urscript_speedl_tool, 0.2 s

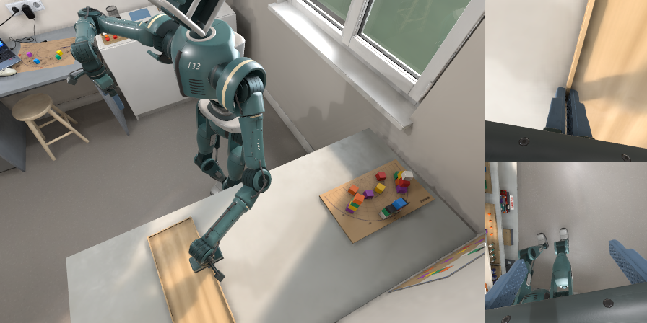R -543 695 768, 0 100 0, -72 0 70, 110. L -157 1031 207, 0 100 0, -89 1 -46, 5. Base. Camera 1050, -3 83 55, 100 3 0

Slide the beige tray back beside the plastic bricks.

speedl(in_tool([0.000, 0.000, 0.000, 0.00, 0.00, 0.00]), a=5) # right
rq_move(0) # right
speedl(in_tool([0.013, 0.074, 0.000, 0.00, 0.00, 0.00]), a=5) # left
rq_move(255) # left
set_base([0.000, 0.000, 0.00])
